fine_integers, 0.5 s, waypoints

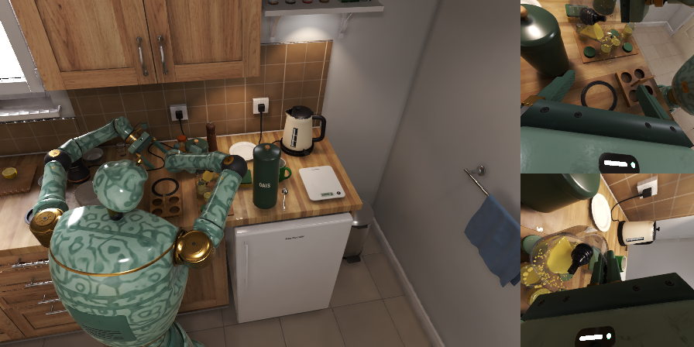R 624 -131 175, 77 -44 -46, 39 -24 89, 3. L 589 93 162, -13 -77 -62, -99 13 5, 110. Base. Camera -591 -523 1215, 74 10 -67, 16 -99 2
62422,-13144,17465,18419,10478,6512,326,58895,9278,16238,15627,-17503,7001,10951,0,0,0

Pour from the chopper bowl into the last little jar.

62403,-13137,17513,18409,10471,6519,0,58882,9280,16245,15625,-17503,7003,10951,-10,-26,-4
